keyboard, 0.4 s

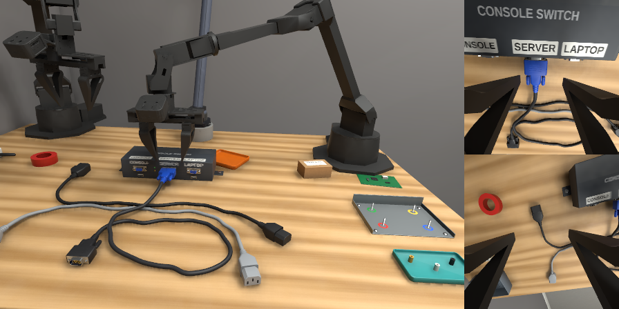R -331 139 618, -4 100 3, 97 4 -24, 66. L -128 242 583, 1 100 -5, 100 -2 -6, 52. Camera 310, 1 37 93, 100 -3 0

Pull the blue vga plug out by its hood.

L> a4 f25 w7 i3 q1 l1
